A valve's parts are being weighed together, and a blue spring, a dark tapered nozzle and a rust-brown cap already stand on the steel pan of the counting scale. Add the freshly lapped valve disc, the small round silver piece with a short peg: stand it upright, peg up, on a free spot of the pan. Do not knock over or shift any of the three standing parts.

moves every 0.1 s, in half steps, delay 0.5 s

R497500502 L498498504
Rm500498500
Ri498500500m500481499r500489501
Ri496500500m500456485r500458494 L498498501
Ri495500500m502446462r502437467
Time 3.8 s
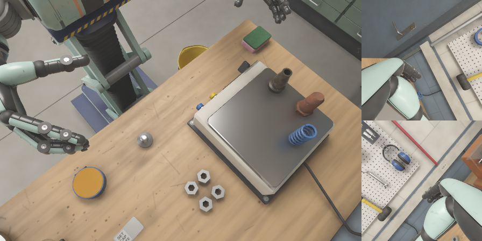C569 R465575285598516510509507401096t515488623i521606624m504606625r487607622e372628279 L545599354502507400403477496096t515512623i521394624m504394625r487393622e544654445

Rm502461457r503451448
Ri498500500m502484470r502480459
Rr501497481
Rm500499494r500499493
Ri500499500m500500496r500500495
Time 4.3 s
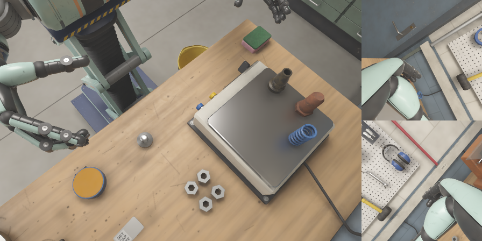C569 R465575285598516510509507401085t515488623i518605624m504571616r487575619e371628279 L545599354502507400403477496096t515512623i521394624m504394625r487393622e544654445

R502504506501504502500t500503501i500496501m500500497r500501496
R507514510502508506500t500507501i500493501
R510528515502514511500t500510501i500492501
R515540519504518514500t500511500i500491500
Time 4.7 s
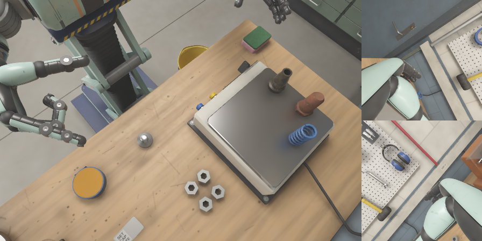C569 R465575285598516510509508401072t515488623i515605624m506544578r490540571e371628279 L545599354502507400403477496096t515512623i521394624m504394625r487393622e544654445

R517552520506524517500t500510500i500490500e542488495
R521560522507526522500t500510500i500490500e539472494
R520566523507528522500t500510500i500490500e538462497
R519570526507530522500t500506500e543462496
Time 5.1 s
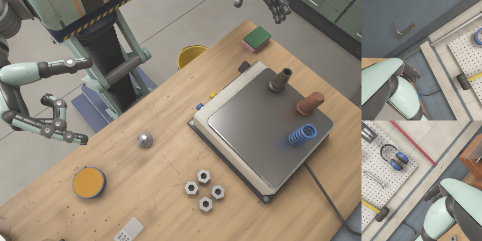C569 R466577286598519506504508400063t515493624i515599625m506544574r490540566e374627278 L545599354502507400403477496096t515512623i521394624m504394625r487393622e544654445

R515568526506528520500t500504500i500495500e544466498
R512564526505524518500t500504500e528440503
R511564524506520517500t500506500i500493500e510420505
R505564526506520517500t500499500i500499500e512406511
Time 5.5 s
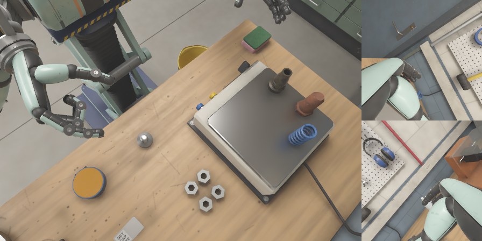C569 R470589289594532490486512402044t515506624i515586625m506544574r490540566e382620277 L545599354502507400403477496096t515512623i521394624m504394625r487393622e544654445

R500572529506522517500t500501500e528410518
R496578531507524519500e544416524
R494588535507524519500t500501500e561430528
R487594539507524519500e571448528
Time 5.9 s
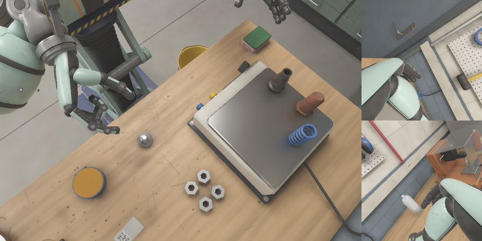C569 R473605293586544474465512407034t515513624i516580625m506544574r490540566e388607278 L545600354502507400403477496096t515512623i521394624m504394625r487393622e544654445

R480596539507524519500e578472528
R476596540506522517500e581488529
R474596538506520517500e579488535
R477592534505520516500e578492536
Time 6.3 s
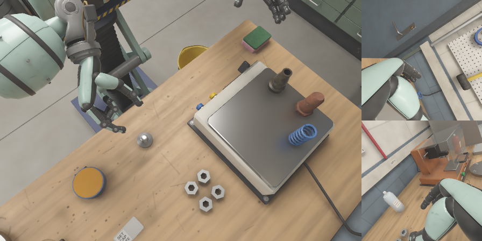C569 R473621298574556463449511415032t515514624i516579625m506544574r490540566e397588283 L545599354502507400403477496096t515512623i521394624m504394625r487393622e544654445

R480582527504518514500e569496537 L498498504
R485570521505516511500e558500531
R490558511505514511500e542508521
R496544505505510508500e526520507
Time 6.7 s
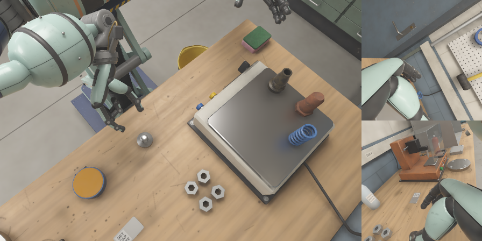C569 R468642305560566454435507424032t515514624i516579625m506544574r490540566e414582290 L545599354502507400403477496096t515512623i521394624m504394625r487393622e544654445

R500532500503506505500
R502518499502504503500
hold
hold
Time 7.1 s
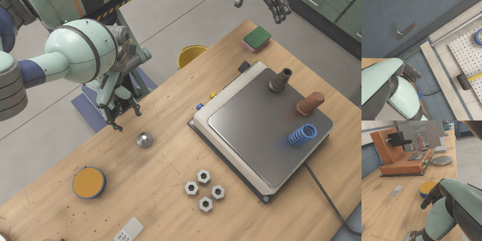C569 R464659309547572449425502434032t515514624i516579625m506544574r490540566e427581298 L545599354502507400403477496096t515512623i521394624m504394625r487393622e544654445

R498498504
hold
hold
hold
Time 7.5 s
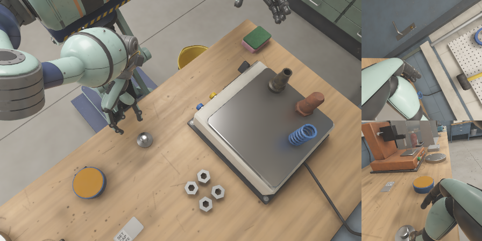C569 R464665308542575448422500437032t515514624i516579625m506544574r490540566e430584298 L545599354502507400403477496096t515512623i521394624m504394625r487393622e544654445

R496498505
hold
hold
hold
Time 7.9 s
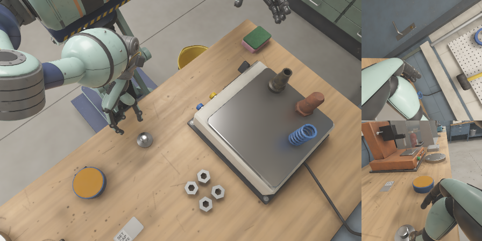C569 R464665308542575449422500437032t515514624i516579625m506544574r490540566e430584298 L545599354502507400403477496096t515512623i521394624m504394625r487393622e544654445

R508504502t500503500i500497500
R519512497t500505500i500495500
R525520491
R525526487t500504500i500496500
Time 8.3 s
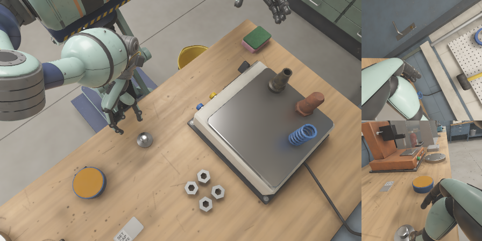C569 R464665308542575449422500437032t515514624i516579625m506544574r490540566e430584298 L545599354502507400403477496096t515512623i521394624m504394625r487393622e544654445

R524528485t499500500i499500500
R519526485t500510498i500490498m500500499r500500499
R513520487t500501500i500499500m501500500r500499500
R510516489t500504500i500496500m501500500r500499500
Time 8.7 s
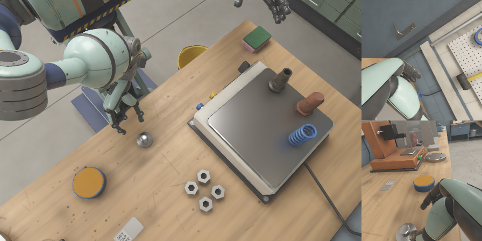C569 R467667308542575449422500437027t515518624i516575625m506544574r490540566e431586298 L545599354502507400403477496096t515512623i521394624m504394625r487393622e544654445

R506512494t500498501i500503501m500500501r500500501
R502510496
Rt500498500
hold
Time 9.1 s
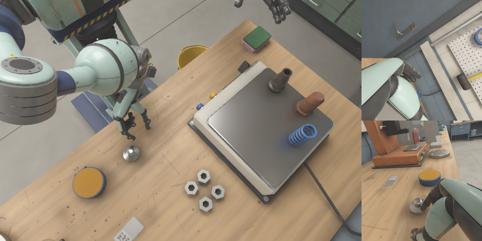C569 R472673304542575449422500437018t515524624i515569624m506544574r490540566e433590298 L545599354502507400403477496096t515512623i521394624m504394625r487393622e544654445

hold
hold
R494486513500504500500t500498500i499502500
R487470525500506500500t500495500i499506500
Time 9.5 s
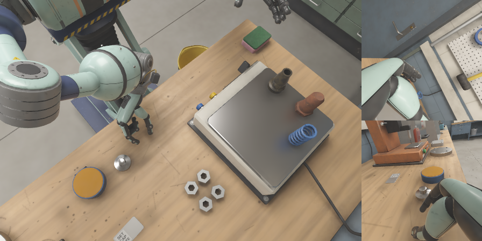C569 R473675302542575449422500437020t515523624i515571625m506544574r490540566e433591298 L545599354502507400403477496096t515512623i521394624m504394625r487393622e544654445

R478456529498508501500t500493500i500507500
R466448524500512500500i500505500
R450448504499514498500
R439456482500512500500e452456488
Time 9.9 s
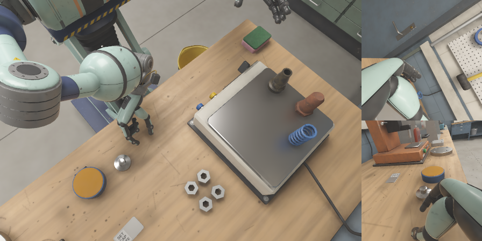C569 R473675302542575449422500437021t515522624i515572625m506544575r490540567e433591298 L545599354502507400403477496096t515512623i521394624m504394625r487393622e544654445

R441472467500512500500e452454493
R449486461500510500500e454470487
R462498463500508500500
R473506470498508501500
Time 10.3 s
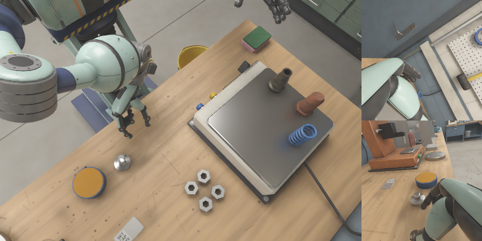C569 R468666307538575446418500443031t515515624i515579625m506544575r490540567e430585298 L545599354502507400403477496096t515512623i521394624m504394625r487393622e544654445

R483510478
R491510487500504500500
R498506497
hold
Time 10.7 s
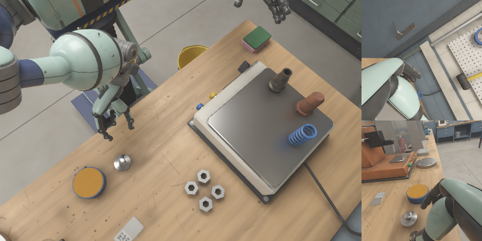C569 R457661299534574443414500449032t515515624i515579625m506544575r490540567e420577295 L545599354502507400403477496096t515512623i521394624m504394625r487393622e544654445

hold
hold
R500508493t500504500i500496500
R502518484t500506500i500495500
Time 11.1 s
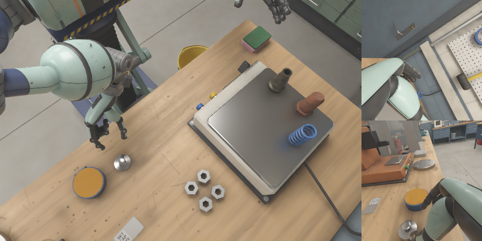C569 R454663294532574441412500452032t515514624i515579625m506544575r490540567e418578293 L545600354502507400403477496096t515512623i521394624m504394625r487393622e544654445

R504528476i500495500
R506532472t500504500i500496500
R509532473t501509499i501490499m500500499r500500499
R508528476t500499500i500499500m500500499
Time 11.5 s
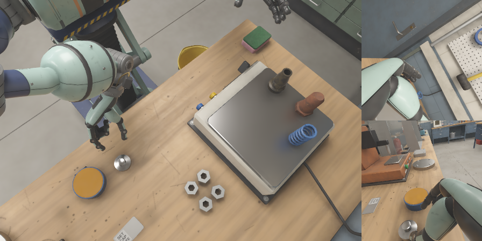C569 R454663295532574441412500452032t515515624i515579625m506544575r490540567e418579293 L545599354502507400403477496096t515512623i521394624m504394625r487393622e544654445

R507524481t500502500i500497500
R506520487t499498500i499503500m500500501
R503514491t500499500
R503508493500500500500
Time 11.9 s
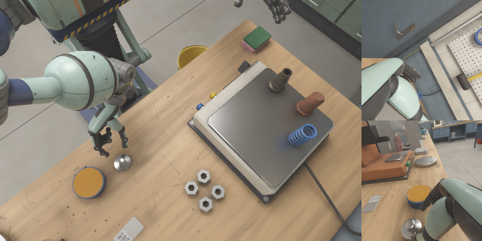C569 R455669289532575441412500453022t515521624i515573625m506544575r490540566e418583291 L545599354502507400403477496096t515512623i521394624m504394625r487393622e544654445

hold
R499500503
R498500504
hold
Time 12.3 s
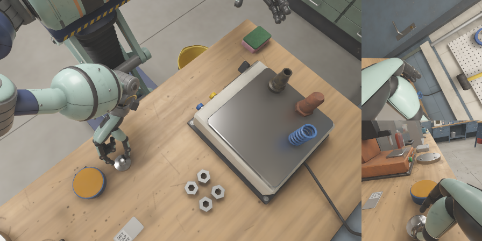C569 R457675285532574441412500452019t515523624i515570625m506543574r490540566e419587290 L545599354502507400403477496096t515512623i521394624m504394625r487393622e544654445

Rt500501500i500499500
Rt500505500i500496500
R499498506t500508500i500492500
Rt500510500i501490500
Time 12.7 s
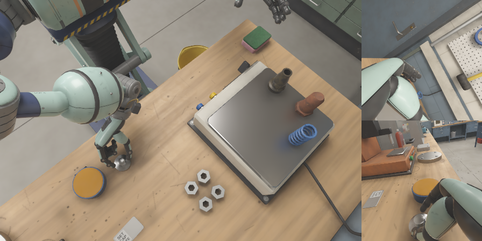C569 R458675284532575441412500453021t515522624i515571625m506544575r490540566e419587290 L545599354502507400403477496096t515512623i521394624m504394625r487393622e544654445

Rt500510500i501489500
Rt500503499i500496499m500500499
Rt502516494i503483493m500500497r500500498
R498500501t504530486i506470485r500500497
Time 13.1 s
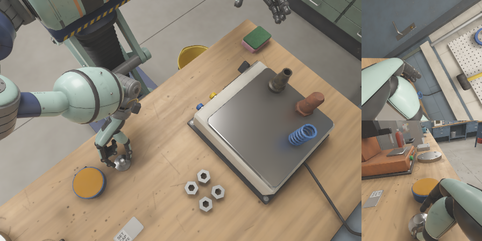C569 R458676284532575441412500453017t515525624i515569625m506544575r490540566e419587290 L545599354502507400403477496096t515512623i521394624m504394625r487393622e544654445

Rt505536482i507466481m500500497r500500497
Rm500500497r500500497
Rt504536482i507465481m500500497r500500497
Rm500500497r500500497
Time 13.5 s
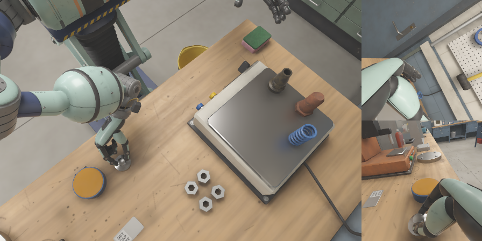C569 R458675284532575441412500453008t515530624i515562626m506544574r490540566e419587290 L545599354502507400403477496096t515512623i521394624m504394625r487393622e544654445

Rm500500497r500501497
R499496503
R501490502500496500500m500500497r500501498
R507480503500490500500
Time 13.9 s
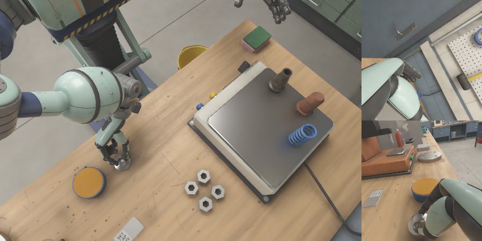C569 R458676284532575441412500452005t515532623i516561625m507544570r490540561e419587290 L545599354502507400403477496096t515512623i521394624m504394625r487393622e544654445

R523468509500484500500t506536483m500500497r500501498
R541460516500478500500
R565450523498474501500
R579448527498474501500t508536482m500501499r500501500
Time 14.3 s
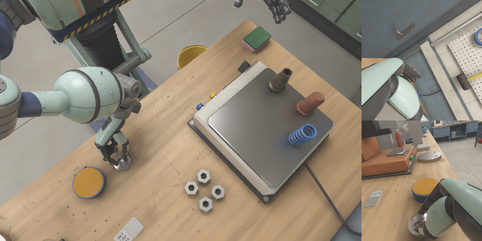C569 R458675284532575442412500452005t514533623i516561625m507544567r490541558e419587290 L545599354502507400403477496096t515512623i521394624m504394625r487393622e544654445

R588448529499474498500
R591448530501474497500
R592446531500474500500e524502515
R592448531500474500500e524508511
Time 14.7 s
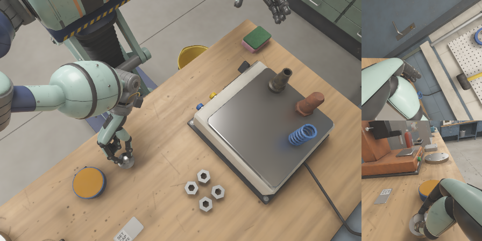C569 R465669286539575446419500441005t513533623i516561625m507544564r490542556e419581293 L545599354502507400403477496096t515512623i521394624m504394625r487393622e544654445

R592450529500474500500
R594452528499474498500
R596460531499474498500
R599464531501472497500
